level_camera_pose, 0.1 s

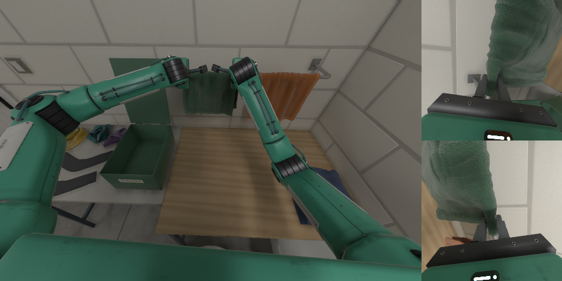R 113 278 673, 4 42 90, 2 -91 42, 22. L -110 278 680, 4 42 91, -2 91 -42, 22. Base. Camera 1552, 0 73 68, 100 0 0
R528569418504542590502409542022 L472569420504542591498591458022 B500500500

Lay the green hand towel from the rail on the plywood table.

R528568418504542591502409542018 L472570419504542591497591458018
